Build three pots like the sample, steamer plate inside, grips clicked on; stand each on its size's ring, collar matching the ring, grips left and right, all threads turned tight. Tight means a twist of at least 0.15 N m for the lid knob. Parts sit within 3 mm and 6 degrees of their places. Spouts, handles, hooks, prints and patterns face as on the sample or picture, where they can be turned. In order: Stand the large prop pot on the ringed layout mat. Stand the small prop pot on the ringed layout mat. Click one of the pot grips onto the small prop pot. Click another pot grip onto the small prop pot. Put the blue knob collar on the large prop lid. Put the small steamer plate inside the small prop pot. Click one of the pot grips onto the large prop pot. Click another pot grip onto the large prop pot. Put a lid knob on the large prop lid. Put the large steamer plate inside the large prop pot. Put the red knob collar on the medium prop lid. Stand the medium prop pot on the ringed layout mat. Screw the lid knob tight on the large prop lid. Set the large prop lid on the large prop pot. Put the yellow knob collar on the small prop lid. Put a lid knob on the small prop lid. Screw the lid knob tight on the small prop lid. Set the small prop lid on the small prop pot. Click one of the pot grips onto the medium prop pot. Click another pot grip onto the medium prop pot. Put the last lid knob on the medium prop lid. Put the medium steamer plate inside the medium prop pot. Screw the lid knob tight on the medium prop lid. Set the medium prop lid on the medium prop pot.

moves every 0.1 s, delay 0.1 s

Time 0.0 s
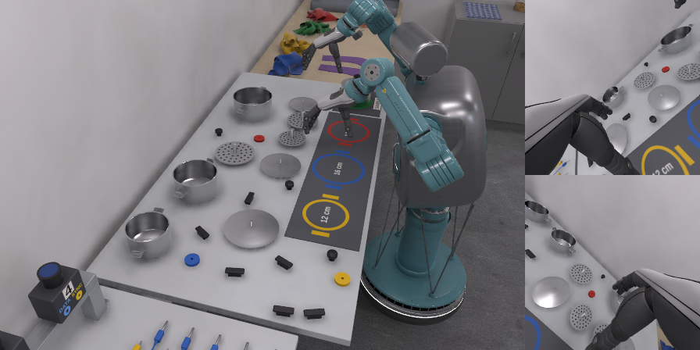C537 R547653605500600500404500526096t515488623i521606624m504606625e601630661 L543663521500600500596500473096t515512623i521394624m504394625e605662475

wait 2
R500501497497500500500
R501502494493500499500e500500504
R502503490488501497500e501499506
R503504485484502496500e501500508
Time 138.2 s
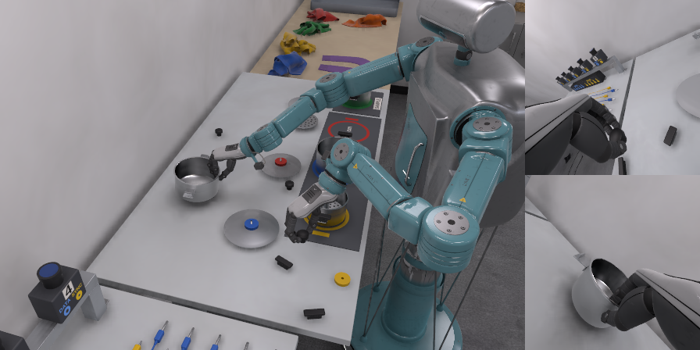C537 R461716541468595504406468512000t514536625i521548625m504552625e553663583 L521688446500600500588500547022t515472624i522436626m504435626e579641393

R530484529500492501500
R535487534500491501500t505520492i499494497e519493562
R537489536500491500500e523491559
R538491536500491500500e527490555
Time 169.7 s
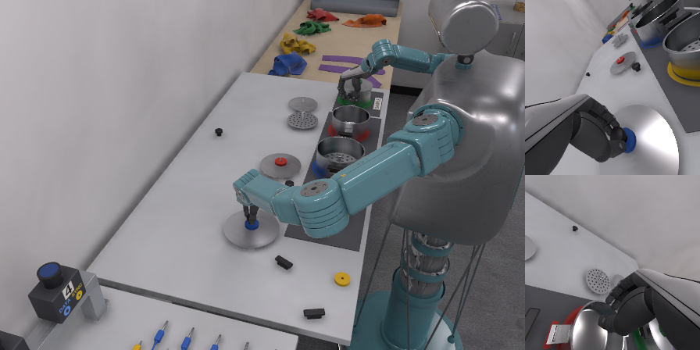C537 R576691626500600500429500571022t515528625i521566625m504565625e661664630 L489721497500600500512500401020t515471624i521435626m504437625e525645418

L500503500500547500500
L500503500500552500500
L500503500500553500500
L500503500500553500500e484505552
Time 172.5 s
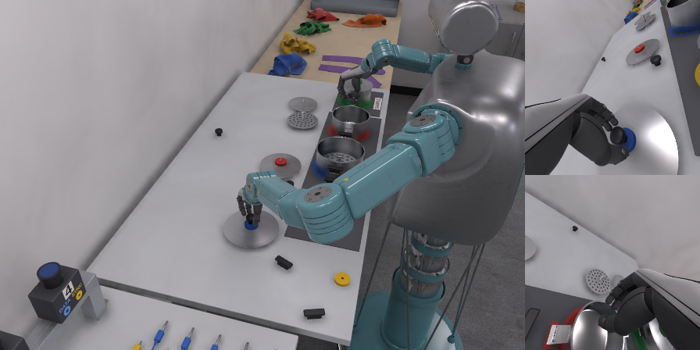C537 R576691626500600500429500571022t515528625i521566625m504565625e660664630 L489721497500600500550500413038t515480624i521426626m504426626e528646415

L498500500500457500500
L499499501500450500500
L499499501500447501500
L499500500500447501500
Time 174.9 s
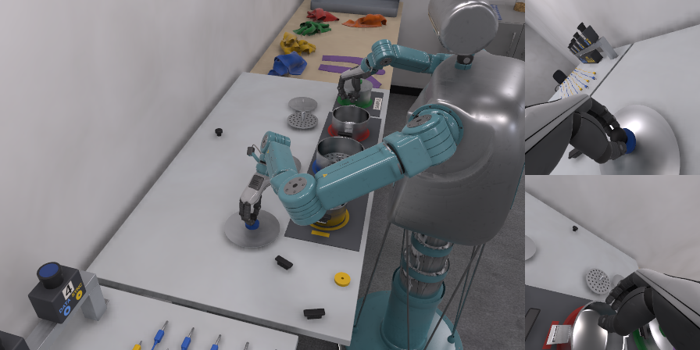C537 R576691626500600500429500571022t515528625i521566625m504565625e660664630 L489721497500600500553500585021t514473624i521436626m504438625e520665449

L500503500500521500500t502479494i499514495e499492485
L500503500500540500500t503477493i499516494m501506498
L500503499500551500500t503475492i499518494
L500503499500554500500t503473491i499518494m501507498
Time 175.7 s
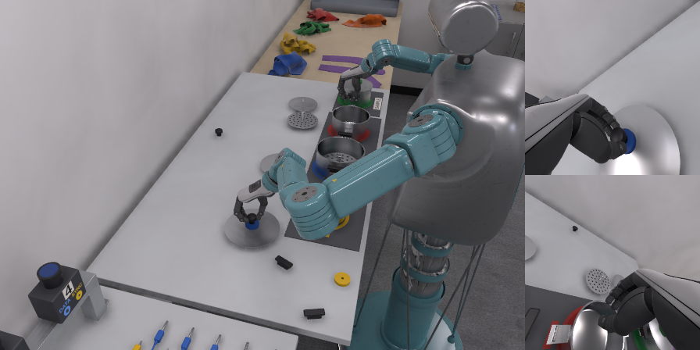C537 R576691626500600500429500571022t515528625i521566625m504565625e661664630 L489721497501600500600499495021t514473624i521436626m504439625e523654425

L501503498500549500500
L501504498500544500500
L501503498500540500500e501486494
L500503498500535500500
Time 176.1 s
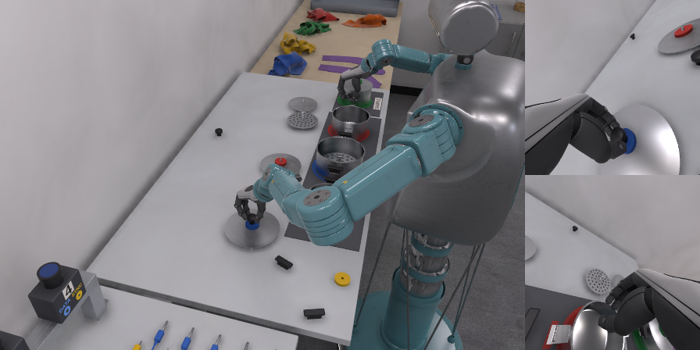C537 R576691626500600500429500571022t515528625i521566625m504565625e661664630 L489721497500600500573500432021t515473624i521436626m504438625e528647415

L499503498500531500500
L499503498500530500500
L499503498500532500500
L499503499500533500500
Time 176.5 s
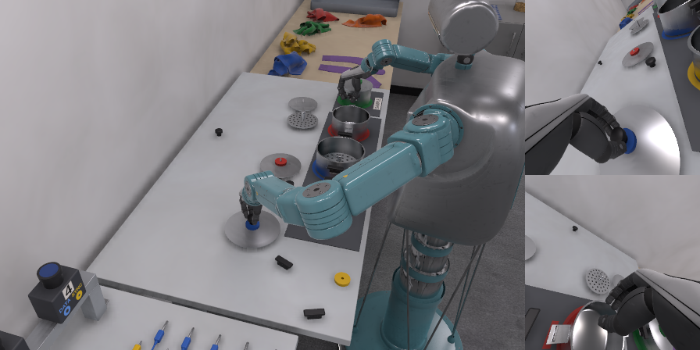C537 R576691626500600500429500571022t515528625i521566625m504565625e661664630 L489721497500600500534500406021t515473624i521436626m504438625e526644416

L499503500500534500500e494515514
L499503500500539500500
L500503500500547500500
L500503500500552500500
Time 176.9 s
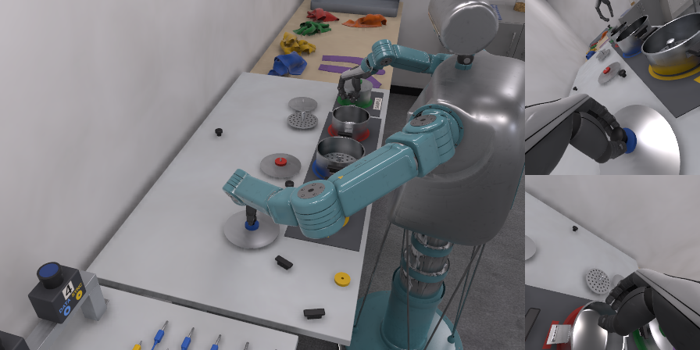C537 R576691626500600500429500571022t515528625i521566625m504565625e660664630 L489721497500600500485500401021t515473624i521436626m504438625e524648422

L500503500500553500500
L500503500500554500500
L500503501500553501500e487502554
L500503501500538500500
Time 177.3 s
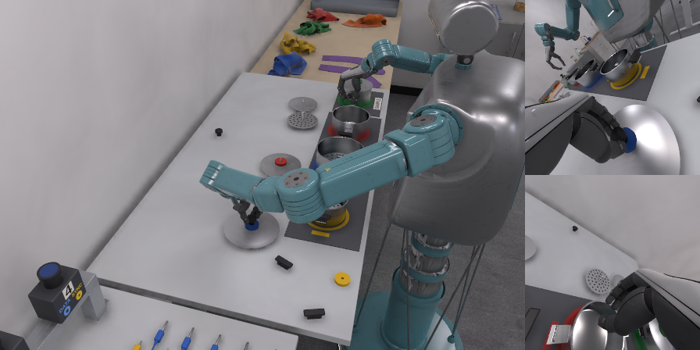C537 R576691626500600500429500571022t515528625i521566625m504565625e660664630 L489721497500600501421501438021t515473624i521436626m504438625e517653440

L500502501499518500500t501474491i500519493
hold
L500503499
Lt502477492i498517494m500506497
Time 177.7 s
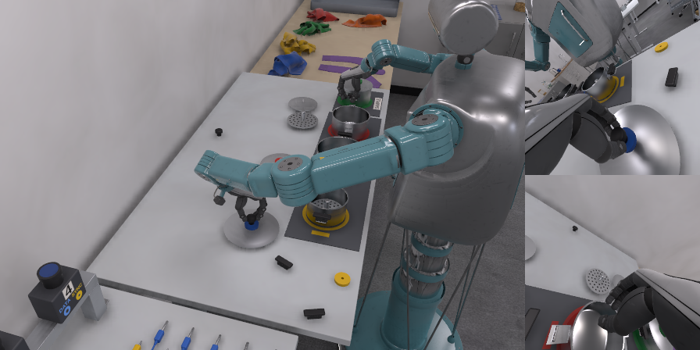C537 R576691626500600500429500571022t515528625i521566625m504565625e660664630 L489721497500600500405500468020t514473624i522436626m504438625e515652450

L500503499500499500500t501489498i499507498m500503499
L500503499500497500500t501500500i500499500m500501500
L500502500500497500500t501501500i500499500m500499500
L500501500t501501500i500498500m500498500
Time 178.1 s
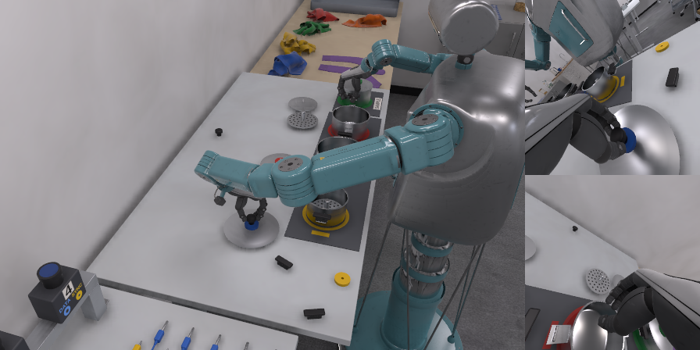C537 R576691626500600500429500571022t515528625i521566625m504565625e661664630 L489721497500600500406500466022t513474624i523436626m504437626e515653450

L499500499500495500500t501502500i500498500m500498500
L498500498500489500500t501503500i500496500m500496500
L498500499500476500500t501507500i499491500m500491500
L499500499500461500500t501504500i499494500
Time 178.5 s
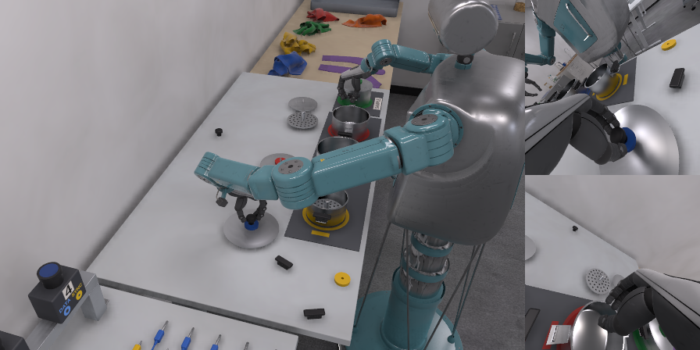C537 R576691626500600500429500571022t515528625i521566625m504565625e661664630 L489721497500600500409500458028t514476624i523432626m504434626e516653447

L500499499500451500500e513494450
L500499499500448500500
L500499500501449500500
L500500500501451500500
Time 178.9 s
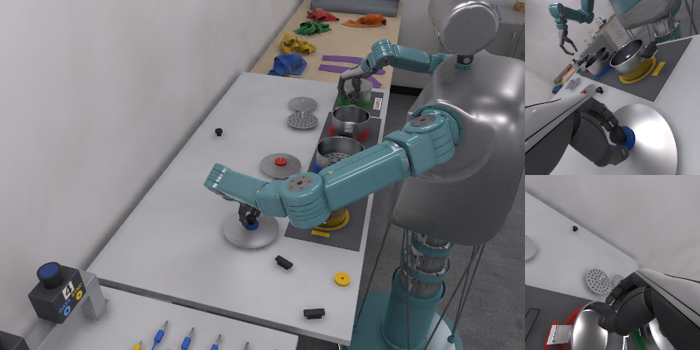C537 R576691626500600500429500571022t515528625i521566625m504565625e660664630 L488721496500600499452499412039t515480624i522426626m504427626e520651430

L501500500501456500500
L501500501501462500500
L500500501501467500500i499500499e505489489
L500500500500469500500t500499500
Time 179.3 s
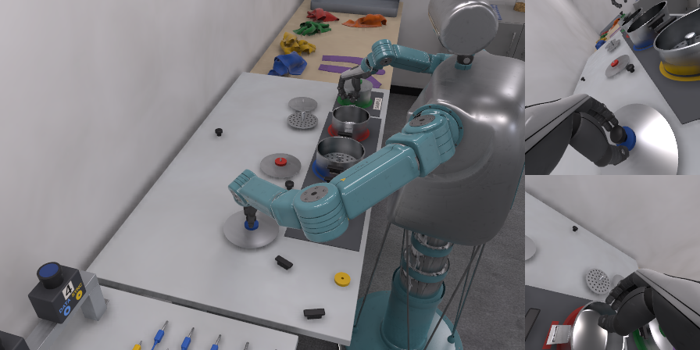C537 R576691626500600500429500571022t515528625i521566625m504565625e660664630 L488721496500600500514500401039t515480624i522426626m504427626e526647417

L501499500500469499500e506502493
L501500501500468499500e507513495
L500501500500466500500
L499500500500461501500
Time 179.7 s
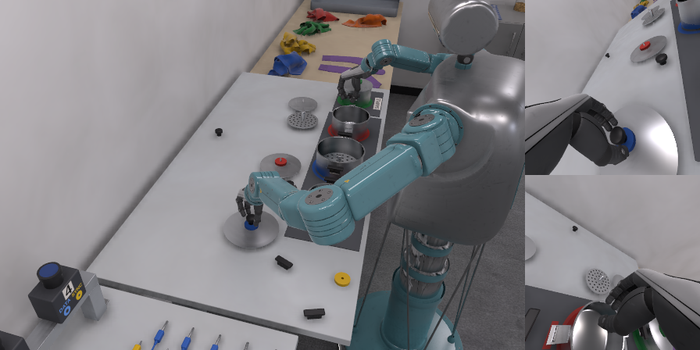C537 R576691626500600500429500571022t515528625i521566625m504565625e661664630 L489721496501600500556499417038t515480624i521427625m504427626e528647414

L498499500500454501500
L499499500500449500500
L499500501500448500500
L499500501500448501500
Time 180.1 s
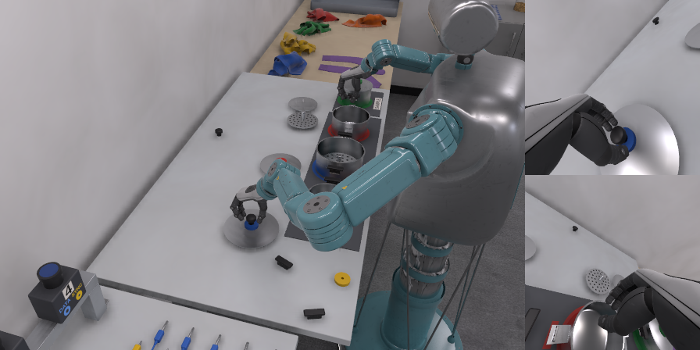C537 R576691626500600500429500571022t515528625i521566625m504565625e660664630 L489721496501600500594499466038t515479624i521426625m504427626e528654418

L500500500500449501500
L501501500499464500500
L501501500499484499500
hold
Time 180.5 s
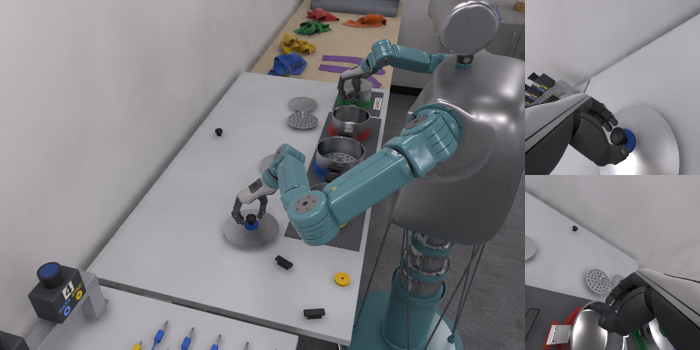C537 R576691626500600500429500571022t515528625i521566625m504565625e660664630 L489721497500600501595500532038t515479624i521426625m504427626e524664432

hold
L501500500499493500500t500499500m500502499
L501500500500483500500t500495500i500504500m500506499
L501500501500468500500m500505500
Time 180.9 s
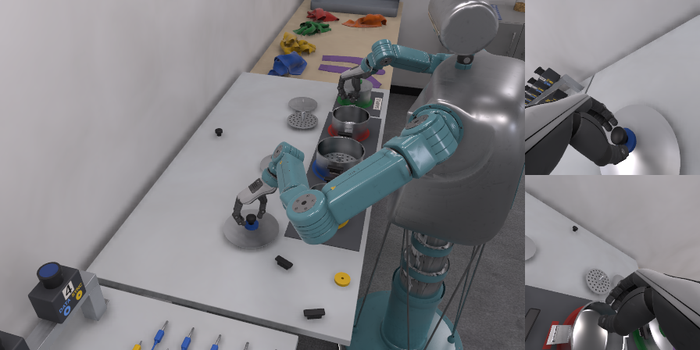C537 R576691626500600500429500571022t515528625i521566625m504565625e660664630 L489721496500600500592500538038t515479624i521426625m504427625e524665434

L500501501500457500500t500496500m500504500e496513537
L501501501499463500500t500496500i500503500m500504500e493502531
L500499500499476500500t500496500i500503500m500505500e491491519
L500499499500488500500t500496500i500503500m500504500
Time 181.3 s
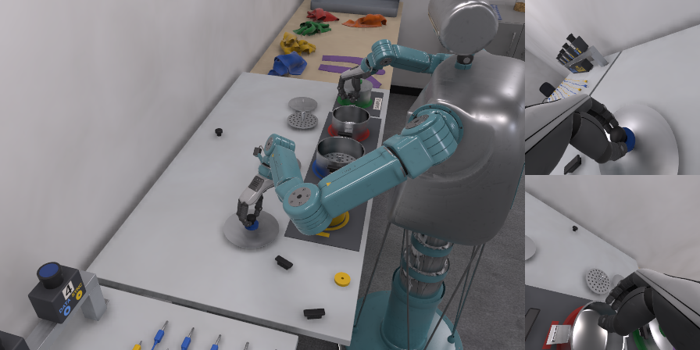C537 R576691626500600500429500571022t515528625i521566625m504565625e660664630 L489721497500600501562499578027t515474624i521431625m504433625e522668446

L500500500500495500500t500501500i500501500m500505500e496494504
Lt501495499i500502500m500501500
L500500500t502484495i500508498m500503498
Lt502476492i500513496m500505497
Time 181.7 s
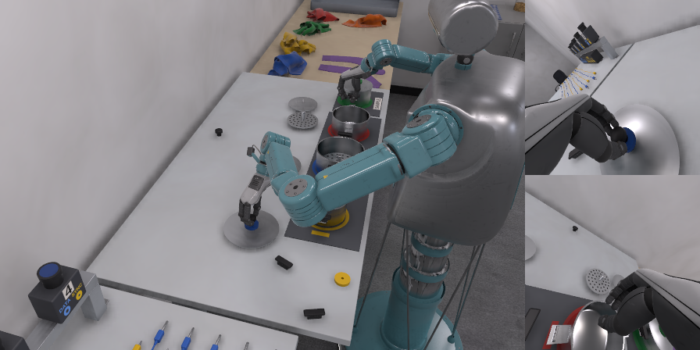C537 R576691626500600500429500571022t515528625i521566625m504565625e660664630 L489721497500600500553500585024t515474625i521432625m504437626e520666449

L500500500500502500500t502479493m500506497e498496499
L500502500t502479494i499514496m501507498e497494499
L500503500500504500500t501484495i499511497m501505498e498494497
L500503500500521500500t502482494i499512496m501506498e500492485
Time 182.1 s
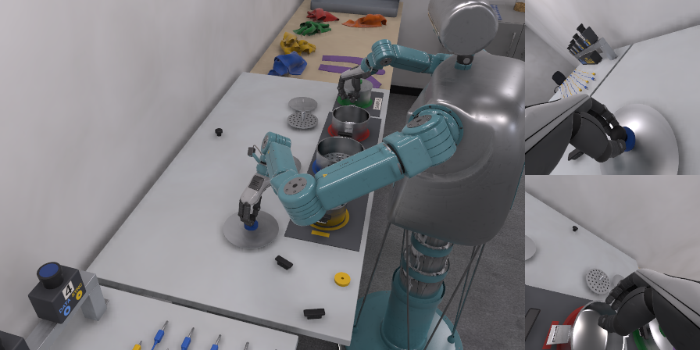C537 R576691626500600500429500571022t515528625i521566625m504565625e660664630 L489721497500600500554500584020t515470624i521433625m504437625e520664448

L499503500500541499500t502480493i499514496
L500503499500551499500t502477492i499516495m500507497
L500503500501553500500t502476491m500508497
L500503500500553500500
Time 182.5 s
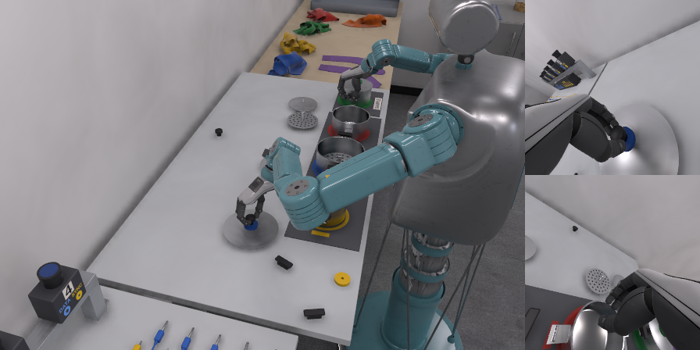C537 R576691626500600500429500571022t515528625i521566625m504565625e661664630 L489721496500600500587500550020t515470624i521433625m504437625e520660438

L501503500500554500500
L501503500500554500500
L501503500500553499500
L501503500500549499500
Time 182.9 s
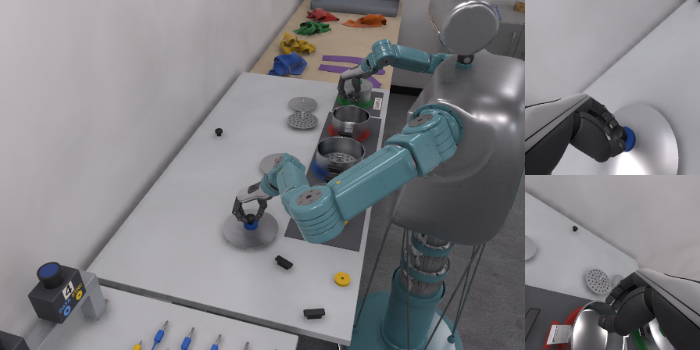C537 R576691626500600500429500571022t515528625i521566625m504565625e661664630 L489722496500600500597500476020t515470624i521433625m504437625e525652421

L502503500500544499500
L502503499501540500500
L501503499501535500500e497488500
L500503499500532500500
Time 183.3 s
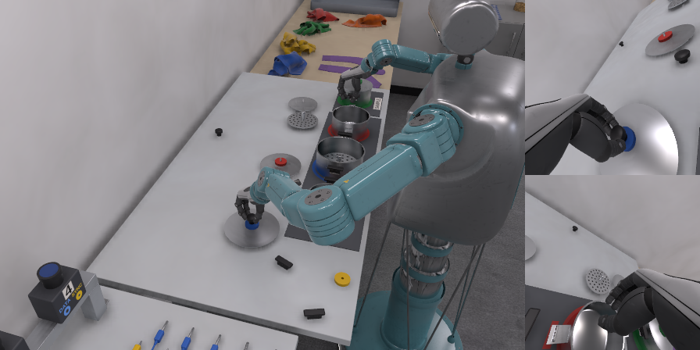C537 R576691626500600500429500571022t515528625i521566625m504565625e661664630 L489722497500600500563500422020t515470624i521433625m504437625e528646415

L499503499499531500500
L499503499500531500500
L499503499500532500500e495512511
L500503499500534500500
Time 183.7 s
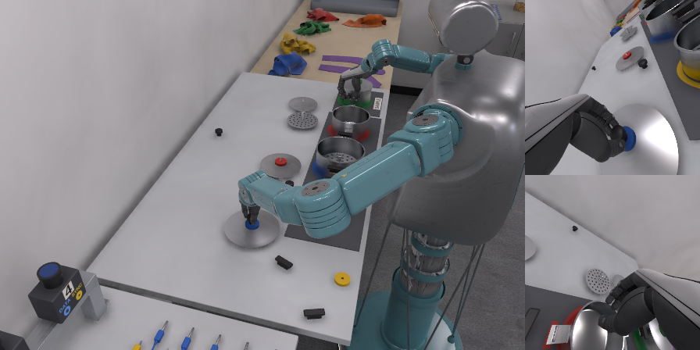C537 R576691626500600500429500571022t515528625i521566625m504565625e660664630 L489722497500600500523500403020t515470624i521433625m504437625e526644417

L500503499500540500500
L501503499500547500500
L501503500500552500500t501477492i500517495
L501503500500554500500
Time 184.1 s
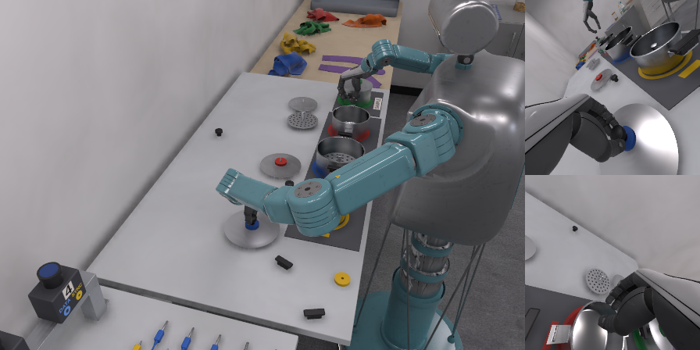C537 R576691626500600500429500571022t515528625i521566625m504565625e661664630 L489722497500600500468500405020t515470624i521433625m504437625e522650425

L501503500500554500500
L501503500499553500500
L501502499499538500500
L500502499499518500500
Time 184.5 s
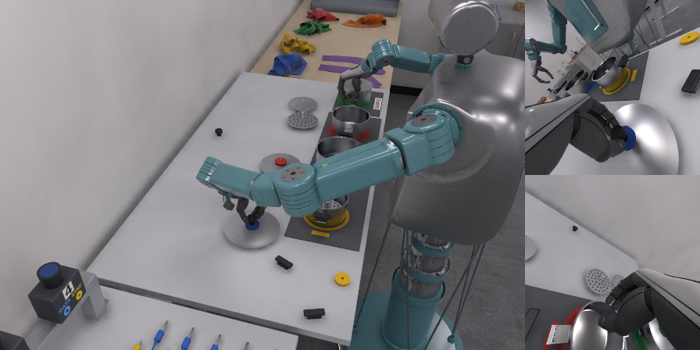C537 R576691626500600500429500571022t515528625i521566625m504565625e660664630 L489722497500600501411501454020t515470624i521433625m504437625e516653446

hold
hold
hold
L500502499500498500500t502479493i499515495m501507497
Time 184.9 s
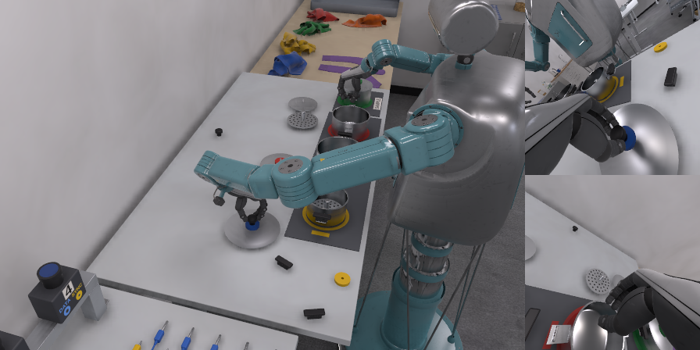C537 R576691626500600500429500571022t515528625i521566625m504565625e660664630 L489722497500600500405501468020t515470624i522433625m504437625e515654450

L500502499500497500500t501490497i499507498m500503499
L500502499500497500500t500501500i500499500m499500500
L500501499500498500500m500499500
L500500499500494500500t500501500i500498500m500498500
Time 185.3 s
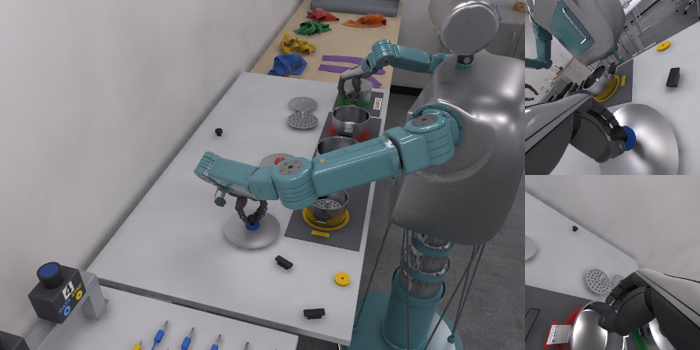C537 R576691626500600500429500571022t515528625i521566625m504565625e661664630 L489722497500600501406501465023t514472624i521432625m503436625e516654449

L501500499500486500500t501502500i500498500m500498500e502496484
L501500499500469500500t501503500i500496500m500497500
L500500499500453500500t501507500i500494500m500493500
L500499499500445500500i500496500
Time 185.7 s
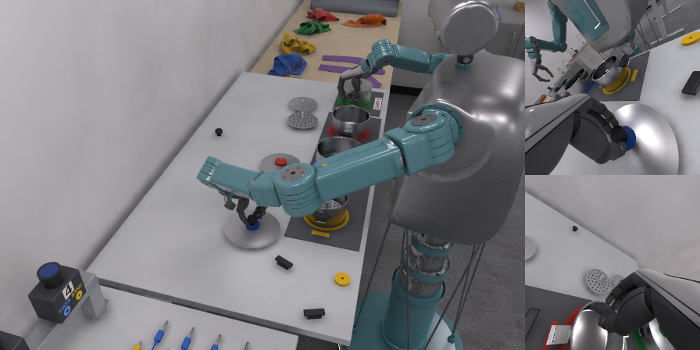C537 R576691626500600500429500571022t515528625i521566625m504565625e661664630 L489722496500600500422500437029t515474624i522428625m503433625e517653442

L500499500500444500500i500499500m501495500e518488450
L500499500501448500500i500502500
L500499500501454500500
L500500500501459500500
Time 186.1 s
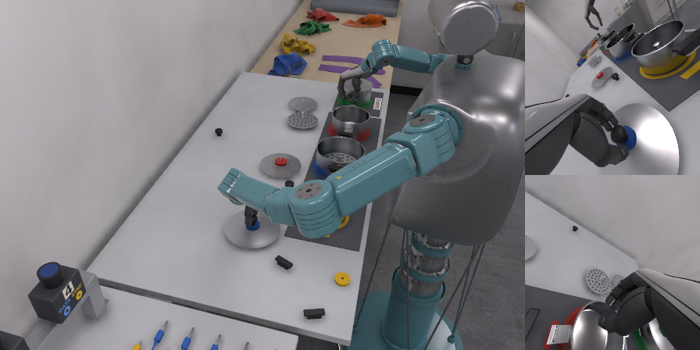C537 R576691626500600500429500571022t515528625i521566625m504565625e660664630 L489721496500600499488499401038t515479624i521427625m504427625e523649422

L500500500501463500500
L501500501501466500500
L501499501500468499500
L501500500500467499500
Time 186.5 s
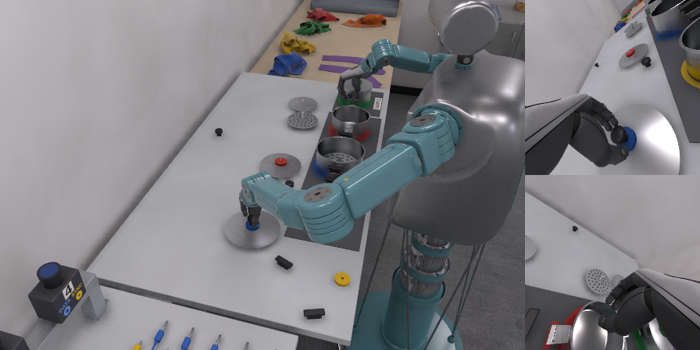C537 R576691626500600500429500571022t515528625i521566625m504565625e660664630 L489722496500600500539500408038t515479624i521427625m504426625e527645415

L500500500500465500500
L499500500500464501500
L498500501500460501500
L499500501500451500500
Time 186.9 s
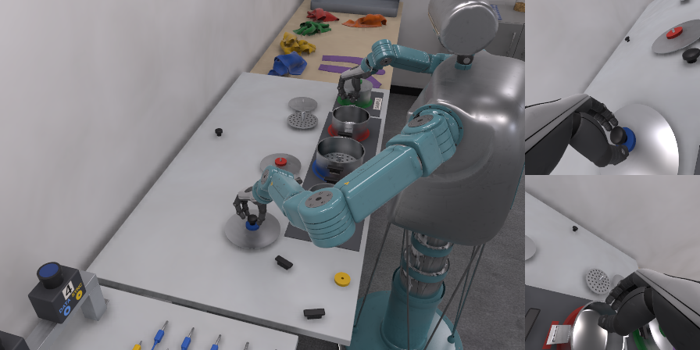C537 R576691626500600500429500571022t515528625i521566625m504565625e660664630 L489722496501600500579499438038t515479624i521427625m504426625e528648415

L500499501501445500500
L499499500500443501500e486523538
L499500500499442500500
L500500500499442500500
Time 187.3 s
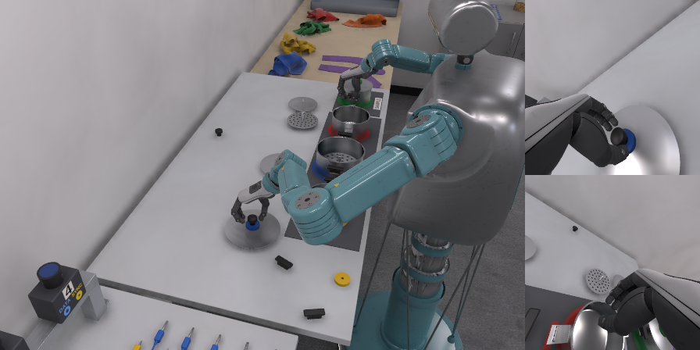C537 R576691626500600500429500571022t515528625i521566625m504565625e660664630 L489721496500600501599500512038t515479624i521427625m504426625e525656425

L501501500499455500500
L501501500499477500500
hold
hold
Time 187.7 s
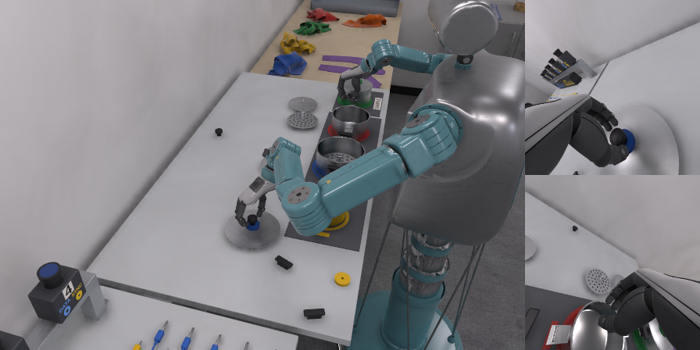C537 R576691626500600500429500571022t515528625i521566625m504565625e660664630 L489721496500600501580500560038t515479624i521427625m504426625e522664439

hold
L502500501500493499500t500496500i500504500m500504500
L503500500500482499500e498503514
L502501500500467500500i500504500m500504500e495502525
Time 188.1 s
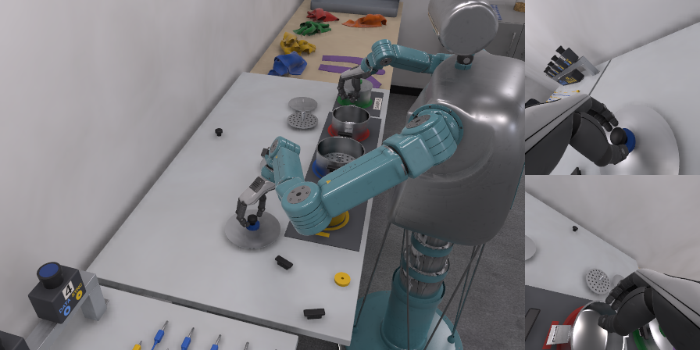C537 R576691626500600500429500571022t515528625i521566625m504565625e660664630 L490721496500600501576499565034t515478624i521429625m504429625e522665441

L501500500500458500500t500497500i500504500m500504500e489491532
L500499501500464500500i500504500m500504500e489485527
L499499500499476500500t500497500i500499500m500504500e492486517
L500500500500487500500m500504500
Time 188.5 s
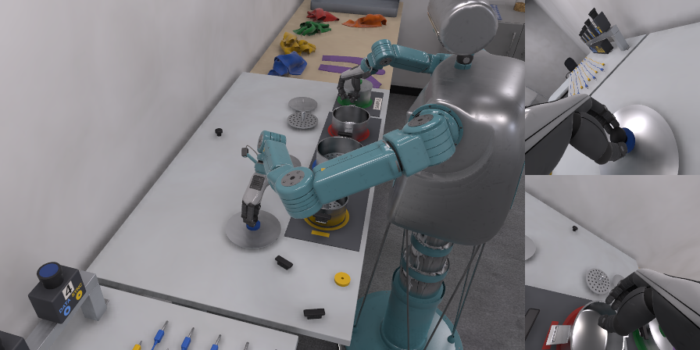C537 R576691626500600500429500571022t515528625i521566625m504565625e660664630 L490721496500600501534500594026t515475624i522433625m504434625e518662451

L500500500500494500500t500502500m500504500e497495504
L500500500t500501500m499500500
Lt501490498i499507499m500502499
L500500500500502500500t502482496i499511497m500504498
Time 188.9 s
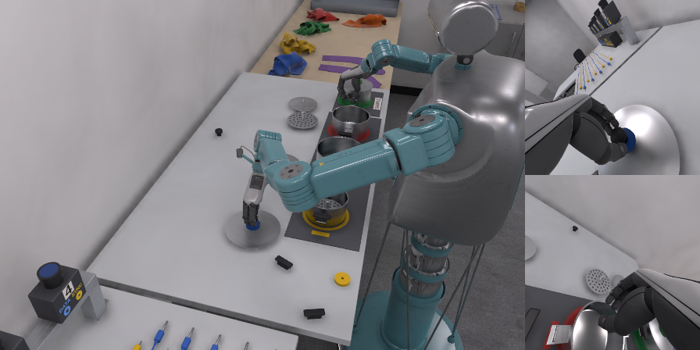C537 R576691626500600500429500571022t515528625i521566625m504565625e660664630 L490721496500600500526500596027t515475624i521431625m504436625e517659454

hold
L500502500t502483495i500511497m500506498
L500503500500504500500t502480493i499514496m500507497
L500503500500523500500t502477492i499516495m501508497
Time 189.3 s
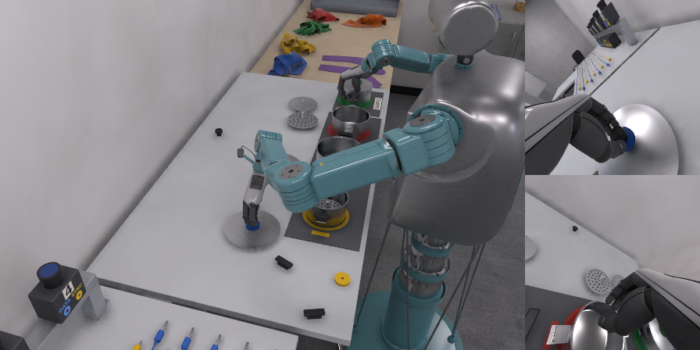C537 R576691626500600500429500571022t515528625i521566625m504565625e660664630 L490721496500600500528500596021t515471624i521433625m504437625e517659454

L500503499500544500500t503474490i499519493m501509496
L500503499500555500500t503471488i500521493m501510496e501484463
L500503500500558499500t503470487i499522492
L500503500500558499500
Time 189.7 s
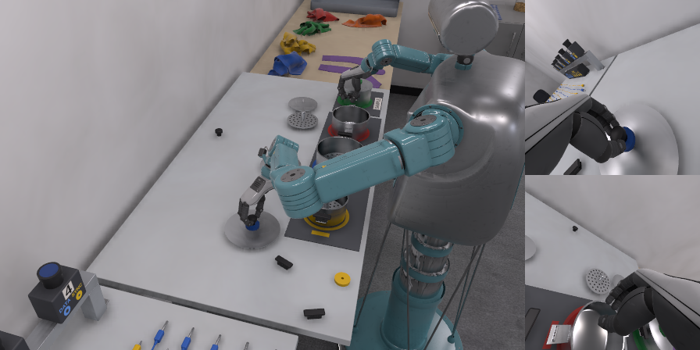C537 R576691626500600500429500571022t515528625i521566625m504565625e660664630 L490722496500600500578500562020t515470623i522434625m504437624e517656444

L501503500500558500500
L501503500500558500500
L501503500500558500500
L501503500500555500500
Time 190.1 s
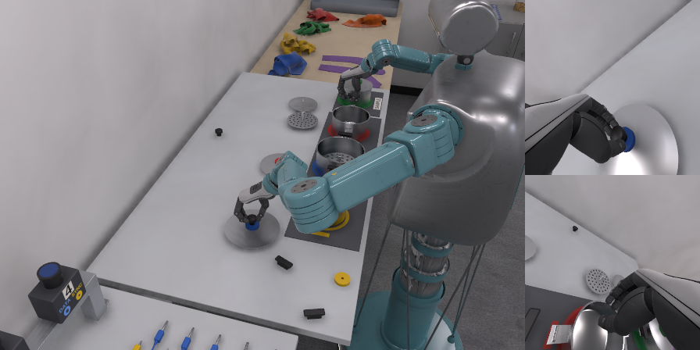C537 R576691626500600500429500571022t515528625i521566625m504565625e660664630 L490722496500600500599500484020t515470623i520433625m504437624e522649426

L502503500500552499500
L502503500500545499500e506485487
L501503499501535500500
L500503499501529500500
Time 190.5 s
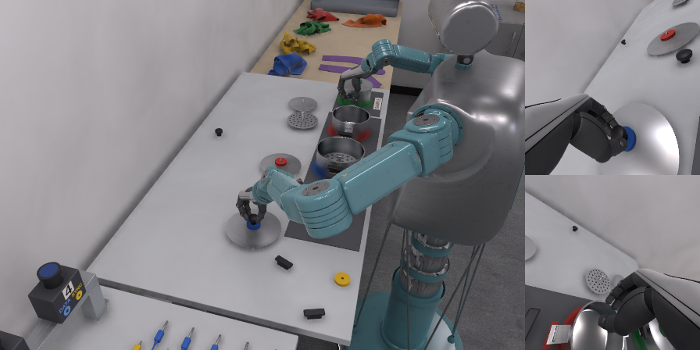C537 R576691626500600500429500571022t515528625i521566625m504565625e660664630 L490722496500600500566500425019t519470623i520433625m504439624e526643416

L500503499500528500500t497470488m500508497
L500503499500527500500
L499503500500527500500
L499503500500527500500t495471488m501507497
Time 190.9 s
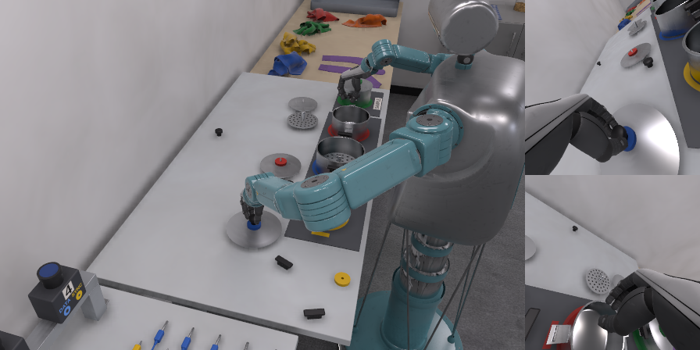C537 R576691626500600500429500571022t515528625i521566625m504565625e661664630 L490722496500600500534500406019t520470623i519433625m503439624e526639416

L500503500500527500500
L501503500499529500500e497517509
L501503500499539500500t494470487
L501503499500551500500
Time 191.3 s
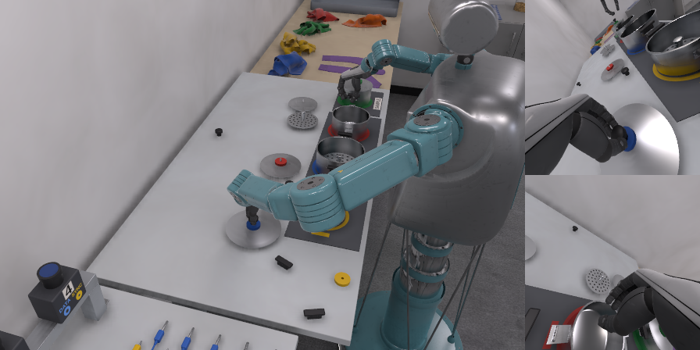C537 R576691626500600500429500571022t515528625i521566625m504565625e660664630 L490722496500600500494500400019t519470623i519433625m503439624e524643420

L501503500501557500500
L501503501500557500500
L501503501500547500500
L501503500499535500500t496471487
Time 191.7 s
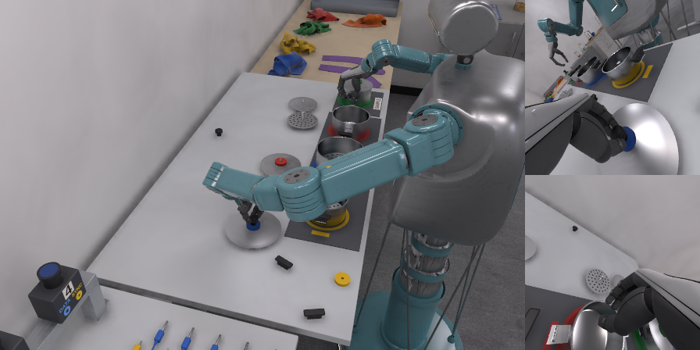C537 R576691626500600500429500571022t515528625i521566625m504565625e660664630 L490722496500600501426500433019t516470623i520433625m503438625e518649435

L500502499499520500500
hold
hold
hold
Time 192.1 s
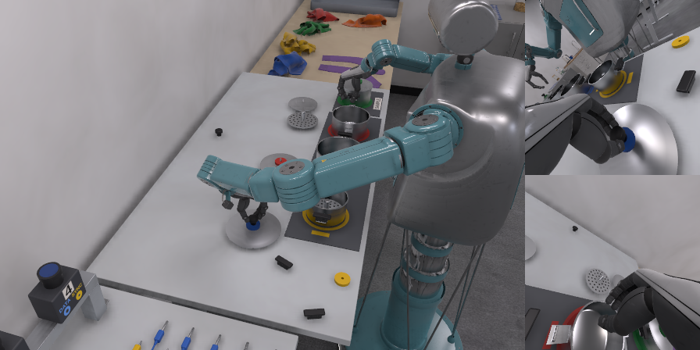C537 R576691626500600500429500571022t515528625i521566625m504565625e660664630 L490722496500600501412501452020t513470623i520433625m503437625e516651444

L500496500e499495500
L500488500e498491497
L500474500t503472489m501511495e498486493
L501463500e499483490
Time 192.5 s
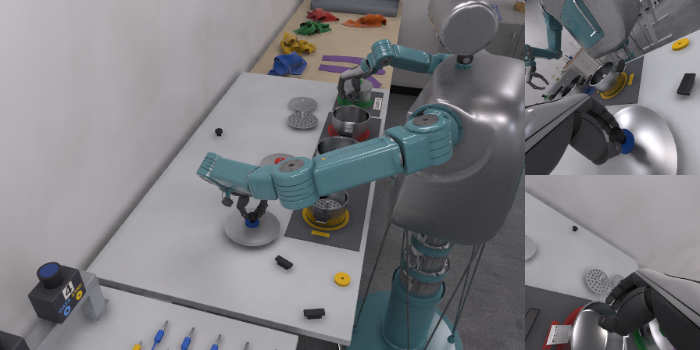C537 R576691626500600500429500571022t515528625i521566625m504565625e660664630 L490718496500600500412500452019t506469622i520435625m503435625e515649444

L502461503t509472489i500520492m501513494e499483492
L506467507500498500500e500486492
L515475517500494499500e501490492
L525481527500491499500t509471488i499518493m501512495e500493495
